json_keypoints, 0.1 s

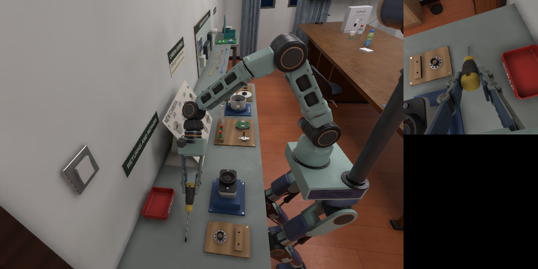R 536 184 121, 9 61 -79, 99 -14 0, 32. Base. Camera 438 657 731, 7 -79 -61, -100 -3 -7
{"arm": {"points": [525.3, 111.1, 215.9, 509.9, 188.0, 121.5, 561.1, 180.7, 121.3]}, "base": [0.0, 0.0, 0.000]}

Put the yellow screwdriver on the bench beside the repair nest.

{"arm": {"points": [522.3, 91.6, 183.7, 522.6, 166.6, 89.4, 542.4, 163.7, 89.3]}, "base": [0.1, -0.1, 0.000]}
